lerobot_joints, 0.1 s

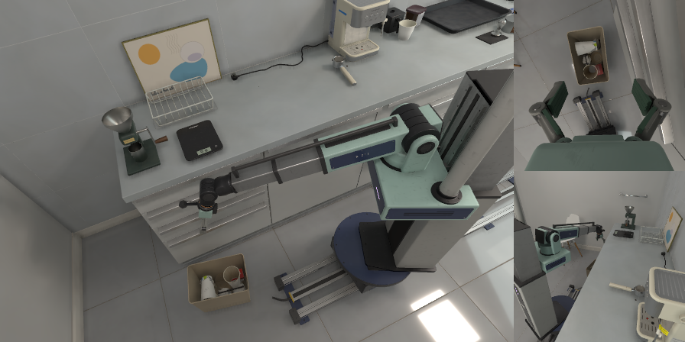R joints -9 77 143 143 1 -58 1, 836 131 723, 31 6 -95, 14 -99 -2, 96. Torso joints 622. Base. Camera 460 754 1815, 11 -64 -76, -99 -6 -10
{"j1.pos": -9.2, "j2.pos": 76.5, "j3.pos": 142.5, "j4.pos": 142.5, "j5.pos": 0.9, "j6.pos": -57.9, "j7.pos": 0.8, "grip.pos": 100, "t1.pos": 622.1, "forward.pos": 0.0, "left.pos": 0.0, "turn_left.pos": 0.0}

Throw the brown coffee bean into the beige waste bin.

{"j1.pos": -7.8, "j2.pos": 81.2, "j3.pos": 116.1, "j4.pos": 116.1, "j5.pos": 0.8, "j6.pos": -63.3, "j7.pos": 1.3, "grip.pos": 100, "t1.pos": 622.1, "forward.pos": -0.2, "left.pos": -0.2, "turn_left.pos": 0.0}
